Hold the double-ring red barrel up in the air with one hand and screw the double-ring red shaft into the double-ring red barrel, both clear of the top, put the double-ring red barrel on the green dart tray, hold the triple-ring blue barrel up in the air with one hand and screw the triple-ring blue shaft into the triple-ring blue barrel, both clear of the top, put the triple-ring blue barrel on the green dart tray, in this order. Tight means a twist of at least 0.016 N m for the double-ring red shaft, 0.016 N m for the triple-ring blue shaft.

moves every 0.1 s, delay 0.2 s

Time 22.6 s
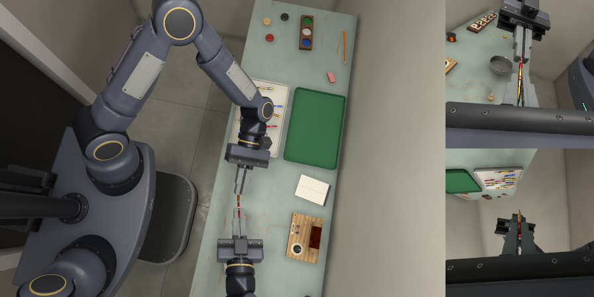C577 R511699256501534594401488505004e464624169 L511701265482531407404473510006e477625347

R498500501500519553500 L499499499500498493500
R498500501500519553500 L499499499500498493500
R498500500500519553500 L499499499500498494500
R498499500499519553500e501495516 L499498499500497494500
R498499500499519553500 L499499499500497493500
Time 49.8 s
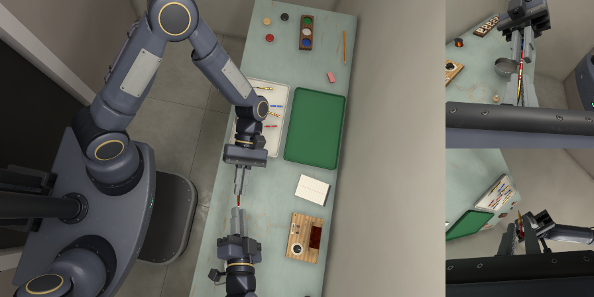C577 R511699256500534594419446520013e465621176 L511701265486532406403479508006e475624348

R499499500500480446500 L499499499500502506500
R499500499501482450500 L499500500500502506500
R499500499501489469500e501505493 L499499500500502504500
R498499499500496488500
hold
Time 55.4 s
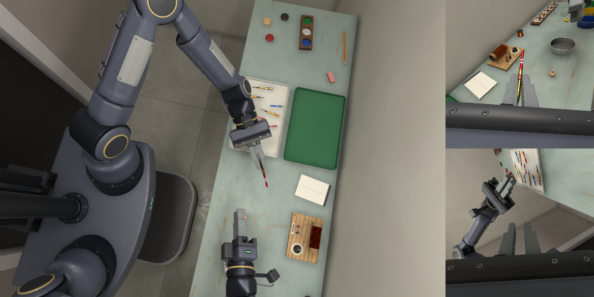C577 R511699254500534594476591467013e465615197 L531712287536539415407521470006e465629360

R499498497501495488500 L542519535504487508500
R499499498501497491500 L542519535504486509500
R499499499500499495500 L541519535504486509500
L540518535504487508500
L540519535504487508500
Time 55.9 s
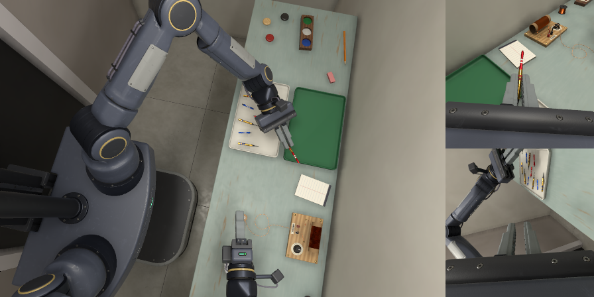C577 R511698253500534594499594466013e465615196 L554723306547551428414508450006e474634357

R499500499 L538519533504487508500
L532520528503489507500
L524522521502492505500
L512522511502495502500
L503519503501498501500
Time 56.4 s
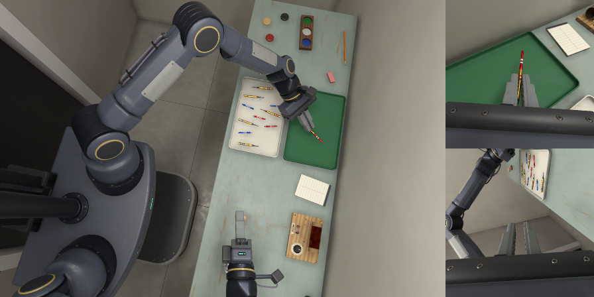C577 R511698253501534594500594466013e464614196 L574734323553562442426500433006e486642351

L499512501
L499505500500500500510
L499501499500500499508
hold
L499499499500500500500
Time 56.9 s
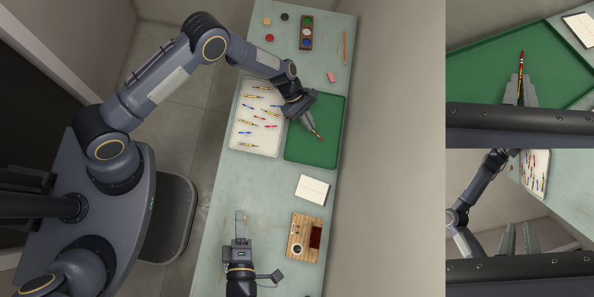C577 R511698253501534594500594466013e464614196 L576742325553563444428500431006e489649350

hold
hold
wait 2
L497492499
L495484500500499500500
L486477503500496500500
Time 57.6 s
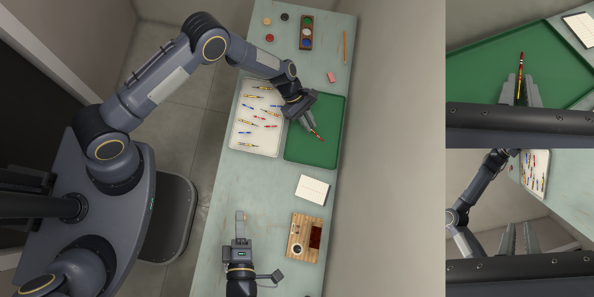C577 R511698253501534594500594466013e464614196 L576742325553563444428500431014e489649350

L476475507500494500500
L464482512500493500500
L456492516500493500500
L452499518500493500500
L451501517500492500500
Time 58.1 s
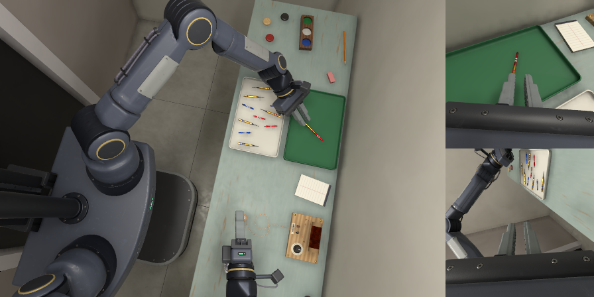C577 R511698253500534594500594466013e464614196 L567732328558563448433500425014e480637354

R499499499 L451502517500492500500e462492521
L449503518500492501500e460493519
L449503518500492501500
L450502517500493500500
L451502517500493500500
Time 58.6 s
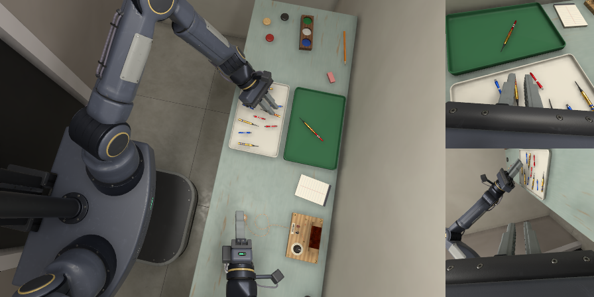C577 R511698253500534594500594466013e464614196 L541733338564564458445500416014e459630365

L453502517500493500500
L463501513500494500500
L475501508500496500500
L487500504
hold
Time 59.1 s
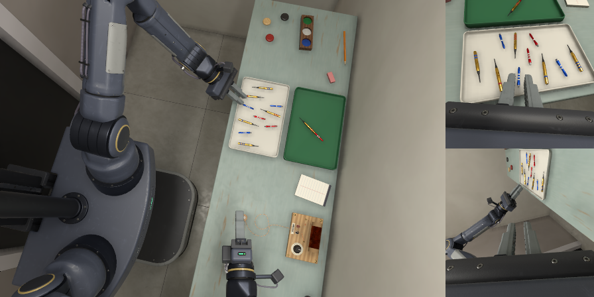C577 R511698253500534594500594466013e464615196 L516734348569564467457500410014e441626369

hold
hold
L503502497
L507505496500499500500
L512509494
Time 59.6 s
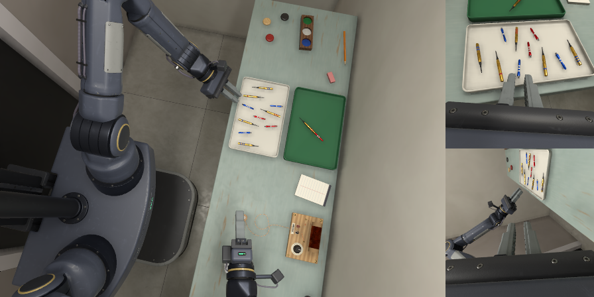C577 R511698253500534594500594466013e464615196 L513735349570564468459500409014e440626369

L515511493500499500500
L512510494
L506508496
L502506498
L500503500
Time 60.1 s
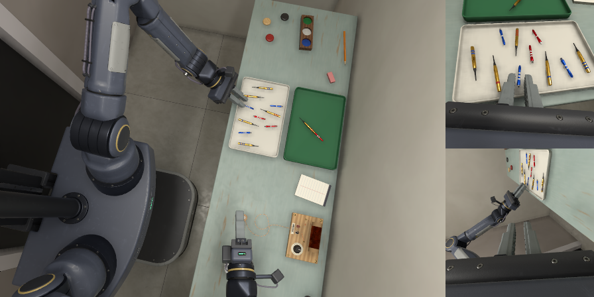C577 R511698253501534594500594466013e464615196 L520740346570564469460500408014e443632373

L499502500
hold
hold
L499499499500500500486
hold
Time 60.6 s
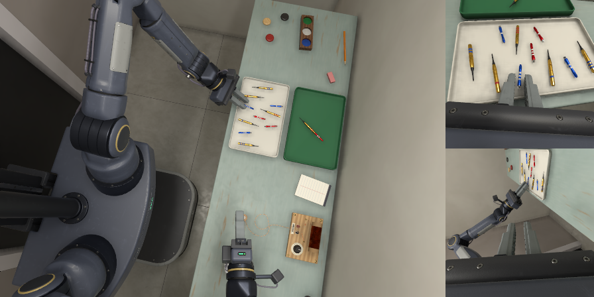C577 R511698253501534594500594466013e464615196 L520742346570564469460500408014e444635374

hold
hold
hold
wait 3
L499491498500503499500
L499483495499507498500
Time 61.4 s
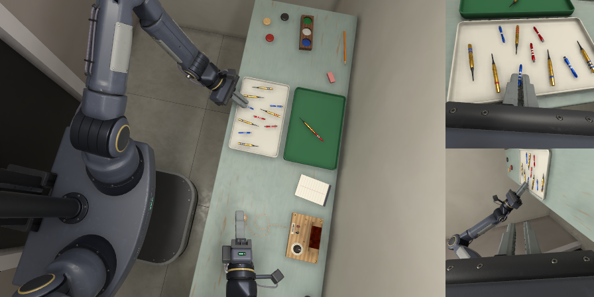C577 R511698253501534594500594466013e464615196 L520742346570564469460499408005e444635374

L498476484497511498500
L496474472496515497500
L495474460495517497500
L495476452495518497500
L495478450495518497500
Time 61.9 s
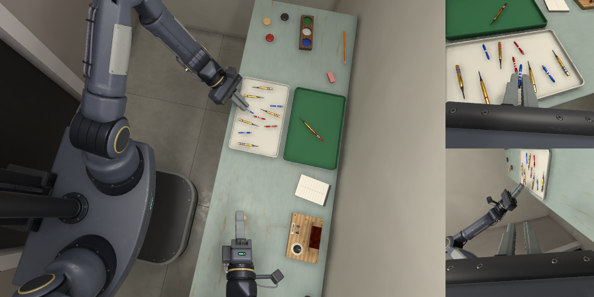C577 R511698253501534594500594466013e464615196 L519732338565560454444498417005e446628369

L495479449495518497500e509495493
L495478449495518497500
L494478449495518497500
L494478450495518496500
L494478450495518496500
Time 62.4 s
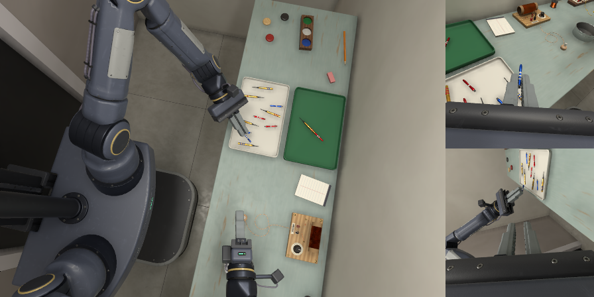C577 R511698253501534594500594466013e464614196 L517721311549552430420495440005e450622363

L493478450495517497500
L493478450495517497500
L494478452495517497500
L494478452495518497500
L493480455495517497500
